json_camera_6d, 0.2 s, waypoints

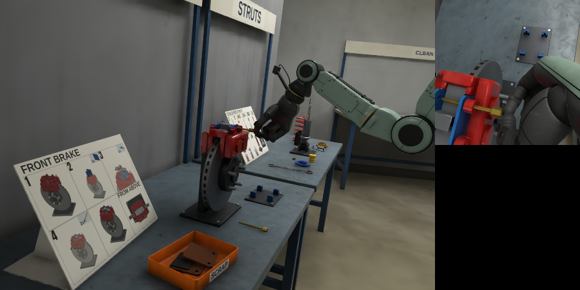R 122 -35 1205, -80 59 -14, 24 53 82, 0, tips 22 47 128, 26 62 130, 8 53 82, -13 50 73. Base. Camera 1241, 9 -97 -22
{"arm": {"position": [0.122, -0.035, 1.205], "rotation": [-0.552, -0.616, 0.561, 0.243, 0.526, 0.815], "gripper": 0.000, "thumb": [0.022, 0.047, 0.128], "index": [0.026, 0.062, 0.130], "middle": [0.008, 0.053, 0.082], "ring": [-0.013, 0.050, 0.073]}, "base": [0.000, 0.000, 0.000]}

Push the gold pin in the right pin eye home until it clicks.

{"arm": {"position": [0.102, -0.039, 1.214], "rotation": [-0.556, -0.612, 0.563, 0.247, 0.525, 0.815], "gripper": 0.000, "thumb": [0.022, 0.048, 0.127], "index": [0.026, 0.060, 0.129], "middle": [0.008, 0.053, 0.082], "ring": [-0.013, 0.049, 0.074]}, "base": [0.001, 0.000, 0.000]}
